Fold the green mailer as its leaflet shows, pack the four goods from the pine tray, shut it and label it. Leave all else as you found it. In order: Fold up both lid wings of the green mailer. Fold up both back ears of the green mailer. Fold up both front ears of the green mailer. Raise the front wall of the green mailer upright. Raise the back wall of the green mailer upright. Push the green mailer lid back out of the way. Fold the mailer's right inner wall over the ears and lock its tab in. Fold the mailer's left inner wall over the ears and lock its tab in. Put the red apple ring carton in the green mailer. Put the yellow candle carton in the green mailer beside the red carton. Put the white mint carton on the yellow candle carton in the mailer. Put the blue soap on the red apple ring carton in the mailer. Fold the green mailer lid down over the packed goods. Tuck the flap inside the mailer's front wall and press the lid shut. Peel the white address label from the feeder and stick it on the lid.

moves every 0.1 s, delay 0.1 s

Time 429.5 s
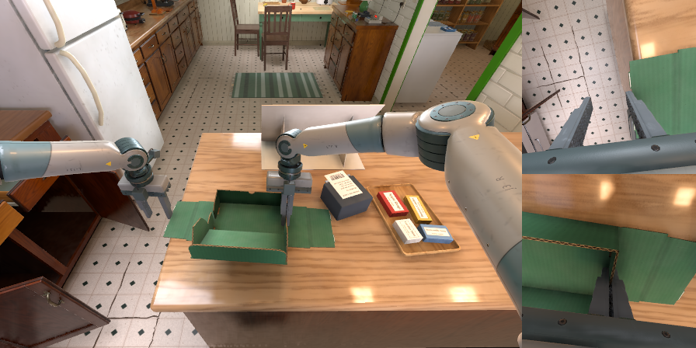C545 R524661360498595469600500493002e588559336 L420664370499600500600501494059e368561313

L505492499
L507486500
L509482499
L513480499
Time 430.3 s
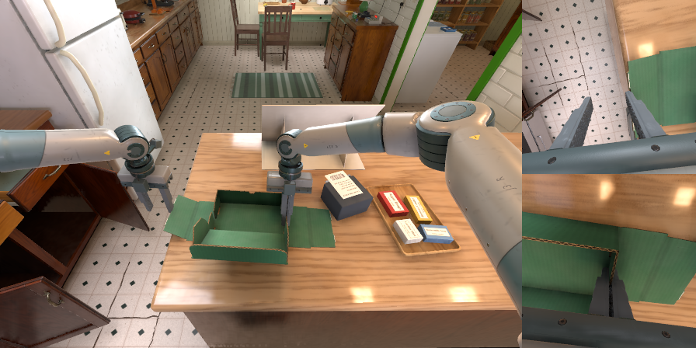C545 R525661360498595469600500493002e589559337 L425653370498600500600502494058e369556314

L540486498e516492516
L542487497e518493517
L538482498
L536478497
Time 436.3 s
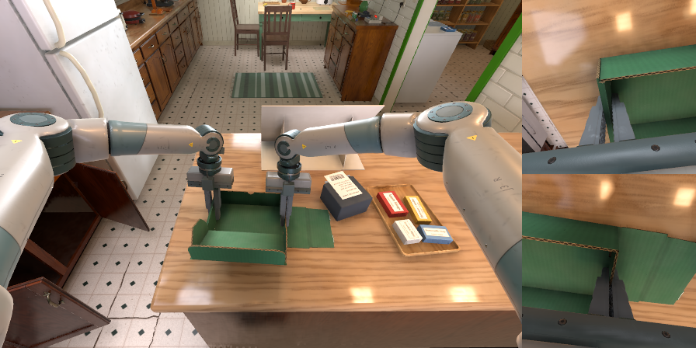C545 R524662360498595469600500494014e587560336 L467661366498597474600500494011e404565337

R501509497500500501500
hold
R501494500 L501500499501500500500
R501475504
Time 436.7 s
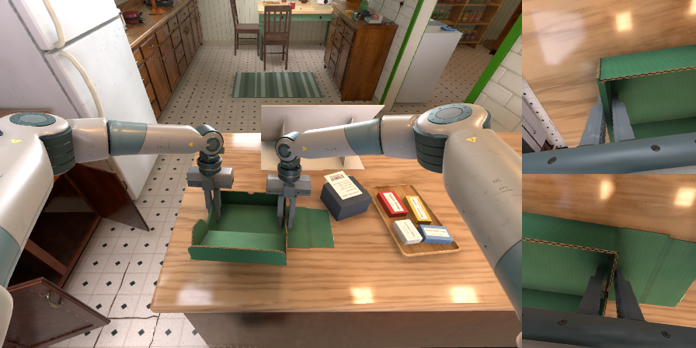C545 R524663359498595469600500494019e588560336 L467660365498597474600500494010e403564336

R501455508
R502443510
R502442509
R502442510
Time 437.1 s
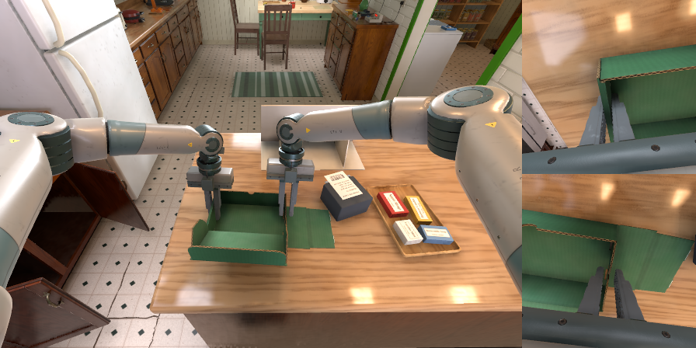C545 R524645362497595470600501494019e590549335 L467661365498597474600500494010e403564336

R502454508
R501473504
hold
hold
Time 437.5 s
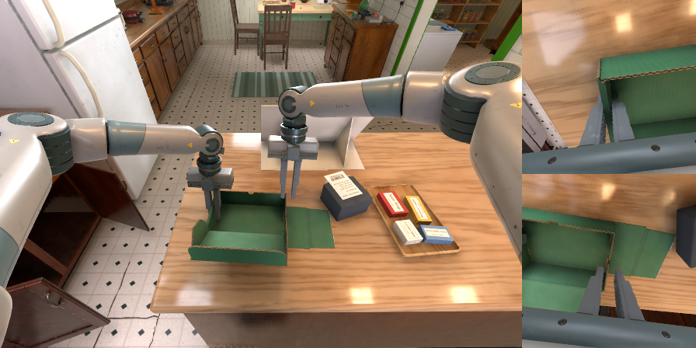C545 R524633364497595469600501494019e590543334 L467661365498597474600500494010e403564336

hold
hold
hold
R501500498
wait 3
R480499489504501505481
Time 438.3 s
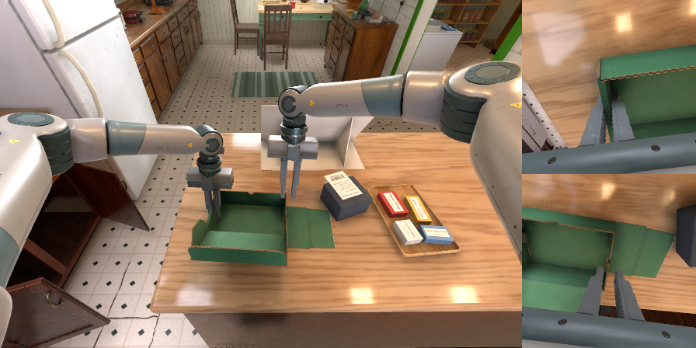C545 R524633364497595469600501494019e590543334 L467661365498597474600500494010e403564336

R459498479509502510500e503495499
R445498472511502513500e504493498
R442497471512502514500
R441499473511502515500
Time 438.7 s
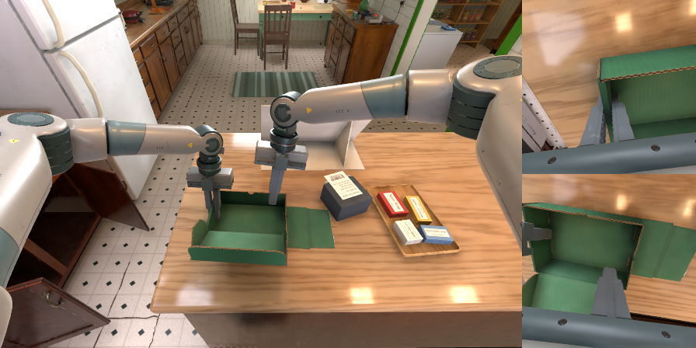C545 R507633356484597481599515493000e591540334 L467661365498597474600500494010e403564336

R441500476510502515500
R440505482508502514500
R439510489505502513500
R439515494503501512500
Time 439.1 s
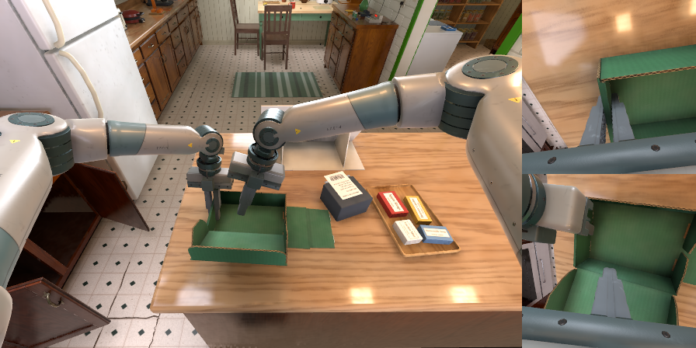C545 R485635350467594492594532493000e585543336 L467661365498597474600500494010e403564336

R442518498502501510500
R456522499502501507500e469526505 L501500499500500500490
R472524499501501504500e477522503
R488524500e489520500 L501500499500500500510e504499502
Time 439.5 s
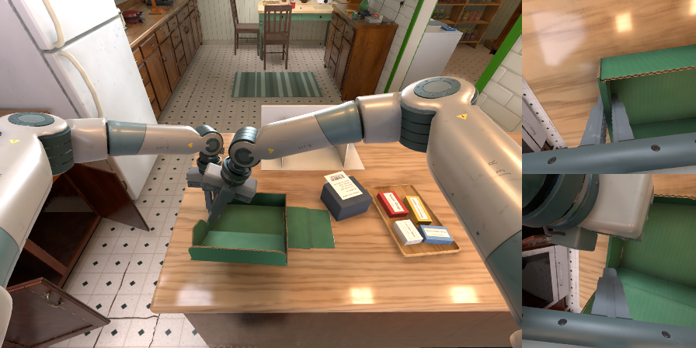C545 R468642349459591494591541493000e574551338 L467660365498597474600500494008e403564336

R497520500e495517500 Le504498502
R501512500e498512500
R502499498e500502500 L500500499500500500492
Re499501500
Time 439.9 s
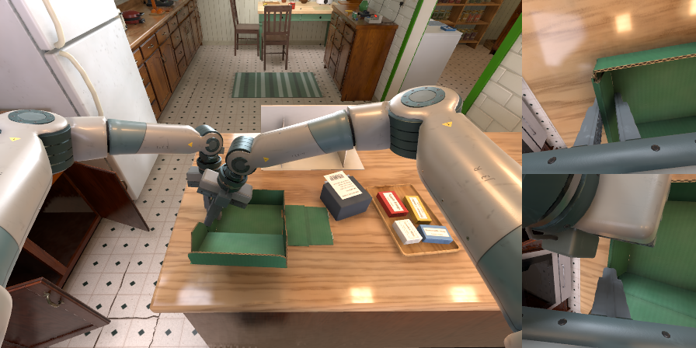C545 R466645350457590495590543493000e573553338 L466660365498597475600500494016e403563337

L501499499500500500494
L501499499
hold
R501504498
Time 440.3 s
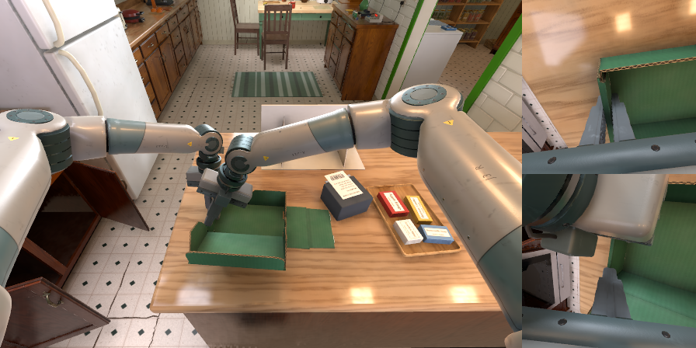C545 R466645349458590495591542493000e573553338 L467660365498597474600500494010e403563336

R501515499
R501523500499499500500
R502524500499499500500
R502524500
hold
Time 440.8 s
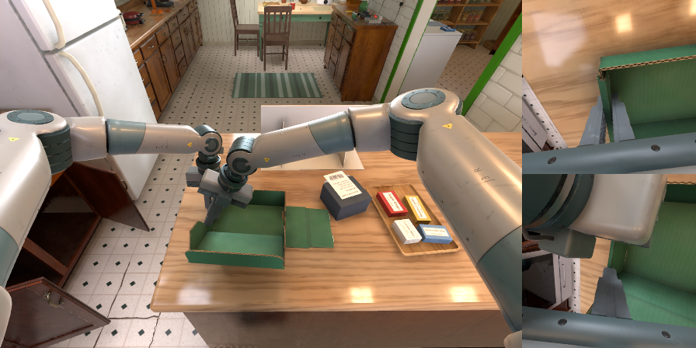C545 R466645351455589495589545494000e574555339 L466660366498597475600500494010e403564338

hold
R501525499
R501526499
hold
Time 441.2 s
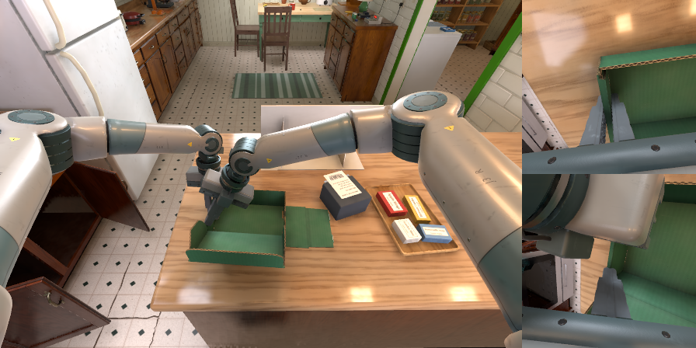C545 R466645351454589495589546494000e574556339 L466660366498597475600500494010e403564338

hold
hold
hold
hold
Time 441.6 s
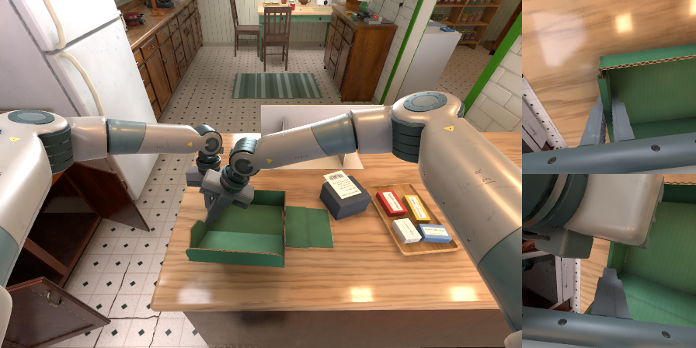C544 R466645351454589495589546494000e574556339 L466660367498597475600500494010e403564338

hold
hold
hold
hold
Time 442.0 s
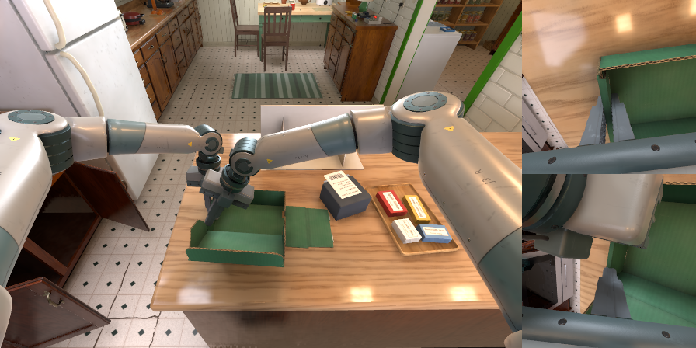C545 R466646351454589495589546494000e574556339 L466660366498597475600500494010e403564338

hold
L502500500500500500509
hold
hold
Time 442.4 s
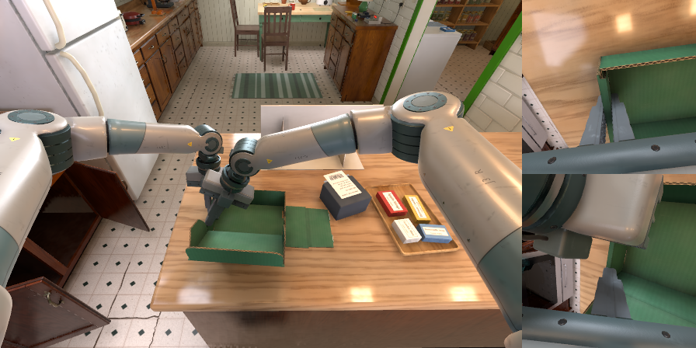C545 R465646351454589495589546494000e574556339 L466660366498597475600500494019e403563338

L500498503495500500500
L500494507489499501500
L501488512484499501500
L501483516482500501500
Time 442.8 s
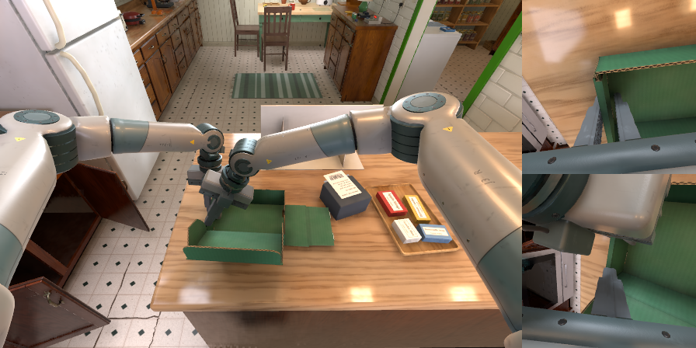C545 R465646351454589495589546494000e574556339 L467659367498594467600501494019e409565340

L502475520483500501500
R503523499 L502467523486500502500
L502462521491501506500
L503463515497503510500
